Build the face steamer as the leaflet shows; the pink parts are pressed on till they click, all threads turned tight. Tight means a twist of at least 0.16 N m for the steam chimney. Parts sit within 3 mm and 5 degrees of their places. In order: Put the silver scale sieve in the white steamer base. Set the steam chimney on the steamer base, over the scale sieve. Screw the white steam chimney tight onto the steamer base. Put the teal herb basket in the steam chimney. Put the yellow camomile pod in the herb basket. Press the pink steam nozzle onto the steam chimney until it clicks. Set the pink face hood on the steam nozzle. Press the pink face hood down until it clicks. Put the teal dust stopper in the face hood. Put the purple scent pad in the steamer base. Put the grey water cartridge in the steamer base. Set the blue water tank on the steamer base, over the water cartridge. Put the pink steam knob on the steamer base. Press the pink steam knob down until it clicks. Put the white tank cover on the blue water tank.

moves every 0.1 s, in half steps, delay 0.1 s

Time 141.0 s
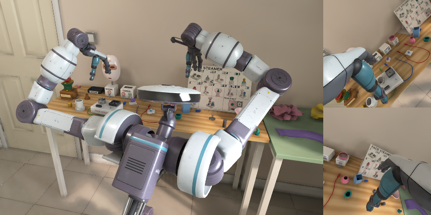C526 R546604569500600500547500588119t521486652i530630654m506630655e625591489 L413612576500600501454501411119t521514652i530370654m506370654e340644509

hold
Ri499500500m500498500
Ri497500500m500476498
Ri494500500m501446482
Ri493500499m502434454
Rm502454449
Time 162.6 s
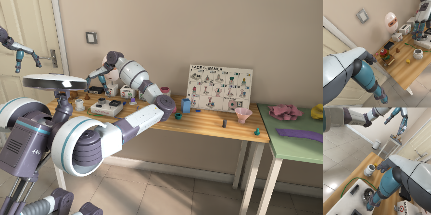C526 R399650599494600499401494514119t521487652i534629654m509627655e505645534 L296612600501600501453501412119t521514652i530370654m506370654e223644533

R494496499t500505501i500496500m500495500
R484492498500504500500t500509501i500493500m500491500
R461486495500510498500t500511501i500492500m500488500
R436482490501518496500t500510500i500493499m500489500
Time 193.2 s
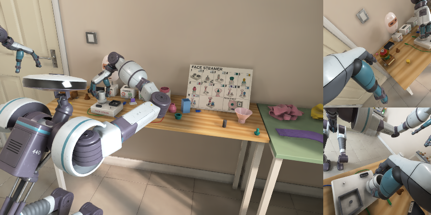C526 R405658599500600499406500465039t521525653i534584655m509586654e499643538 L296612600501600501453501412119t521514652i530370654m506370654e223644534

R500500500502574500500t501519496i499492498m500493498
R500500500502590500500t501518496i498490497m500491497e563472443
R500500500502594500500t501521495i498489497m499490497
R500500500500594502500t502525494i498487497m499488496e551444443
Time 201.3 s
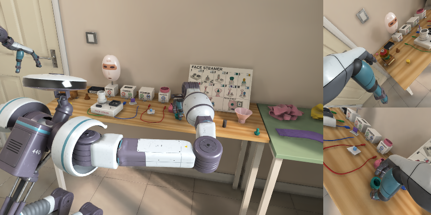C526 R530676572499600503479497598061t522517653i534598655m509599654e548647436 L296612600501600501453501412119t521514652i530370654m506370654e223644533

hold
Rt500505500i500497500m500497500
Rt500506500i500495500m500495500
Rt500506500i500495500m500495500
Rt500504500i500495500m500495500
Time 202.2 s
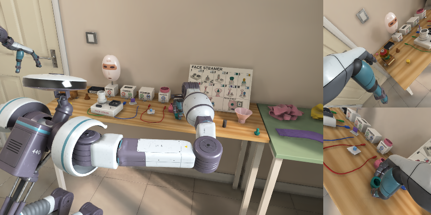C526 R530676572499600503479497598043t522525653i534588655m509589654e548647436 L296612600501600501453501412119t521514652i530370654m506370654e223644533

Rt499499500i500495500m500495500
Rt500502500i500499500m500499500
Rt501508499i499498499m500498499
Rt501514498i499497499m500497499
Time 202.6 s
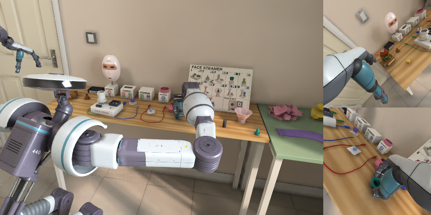C526 R530676572499600503479497598041t521525653i534586655m509586655e548647436 L296612600501600501453501412119t521514652i530370654m506370654e223644533

R500494500i499496499m500496498
R498480500t501513498i499493499m500494498
R494464501500496500500t501512498m500493498e501484508
R484450502500492500500
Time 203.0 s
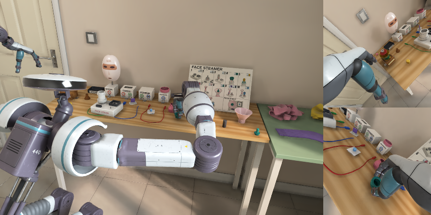C526 R530674573499600503479497598038t522527653i533586655m509586654e548647436 L296612600500600501453501412119t521514652i530370654m506370654e223644533

R471442506498490500500
R453438510498488500500
R433438515500484500500
R416438517500480500500e498476547
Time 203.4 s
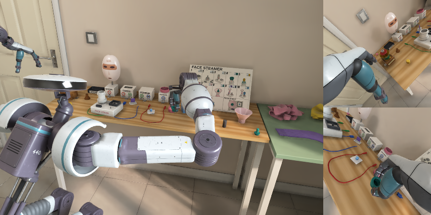C526 R523662574499600502471497596038t522527653i533586655m509586654e549643441 L296612600500600501453501412119t521514652i530370654m506370654e223644534

R406442519500478500500
R402446521500476500500
R398454522500476500500
R398458522498476500500e489476570
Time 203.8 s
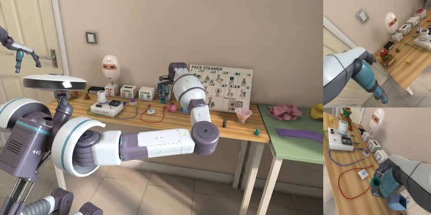C526 R504650578499600503456497590038t522527653i533586655m509586654e548639452 L296612600500600501453501412119t521514652i530370654m506370654e223644534

R396460522498474500500e487476570
R396460522500474500500e483474573
R394464522500474502500e480480577
R394464522500474502500e476480580
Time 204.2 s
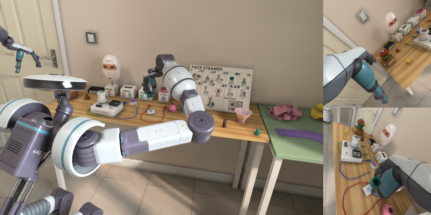C526 R483642582499600502441498581038t522527653i533586655m509586654e545634467 L296612600500600501453501412119t521514652i530370654m506370654e223644534

R394468524500474502500e473482582
R394468524500474500500e469480583
R394470522500474500500e463478586
R392474522500474500500e461476582
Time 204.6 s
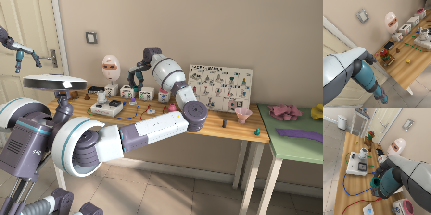C526 R462636587499600502427498569038t522527653i533586655m509586654e540630483 L296612600500600501453501412119t521514652i530370654m506370654e223644534

R390478523500474502500e457480582
R390480523500474502500e453484583
R390484525500474502500e447488586
R390486525500476500500e442482582
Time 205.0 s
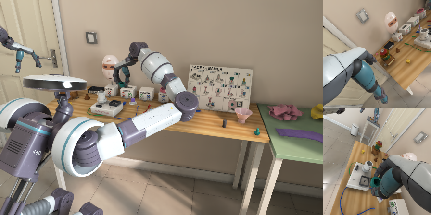C526 R439631592498600501416498554038t522527653i533586655m509586654e531626500 L296612600500600501453501412119t521514652i530370654m506370654e223644534

R390496523500478500500e442490578
R392504522500480500500e441492572
R404516521500482502500e446500564
R420524517500484502500
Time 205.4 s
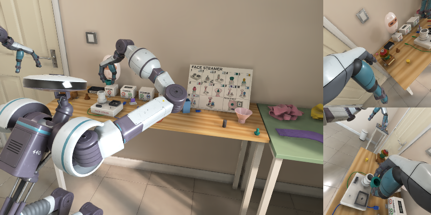C526 R417631597498600500409498541038t522527653i533586655m509586654e519623517 L296612600500600501453501412119t521514652i530370654m506370654e223644534

R441536512500486502500
R461544509500490500500
R479546507500494500500
R490538503500496500500
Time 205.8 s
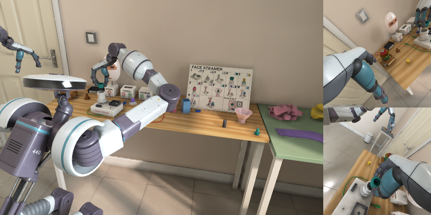C526 R406638599498600500405498532038t522527653i533586655m509586654e511626525 L296613600500600501453501412119t521514652i530370654m506370654e223644534

R498526500e504512499
R500514498e504504497
Re502498498
hold
